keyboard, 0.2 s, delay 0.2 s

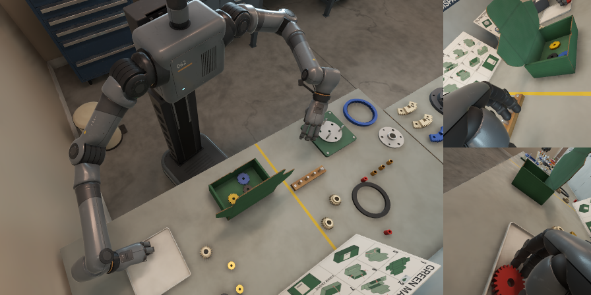R -290 1011 91, 0 100 1, 93 0 37, 43, tips 16 15 123, 26 77 125, 6 72 124, -13 41 58. L 368 878 569, 1 100 -1, 24 1 97, 75, tips 17 -1 124, 28 -93 125, 6 -93 124, -17 -93 121. Base. Camera 1892, 1 88 47, 100 -2 0

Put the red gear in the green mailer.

R> a1 r14 x15
